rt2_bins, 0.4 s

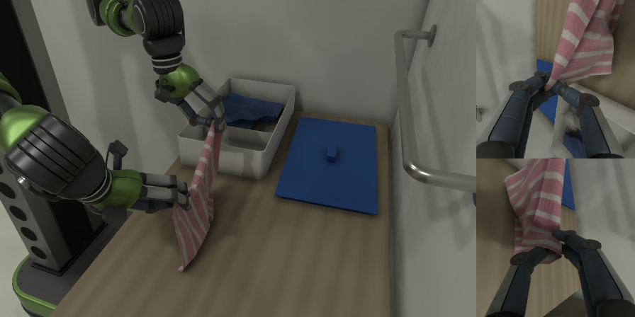R 536 -237 161, 57 62 -53, 67 1 74, 0, tips 0 -1 144, 12 3 146, -12 3 147. L 526 -44 203, 72 -3 -69, -69 -2 -72, 0, tips 0 -3 142, 12 -5 147, -12 2 143. Base. Camera 785 -626 574, -28 76 -58, 94 34 -1

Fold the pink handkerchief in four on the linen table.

0 109 127 112 128 130 128 255 128 128 128 128 128 128 128 128 128 106 128 111 128 131 128 255 128 128 128 128 128 128 128 128 128 128 128 128
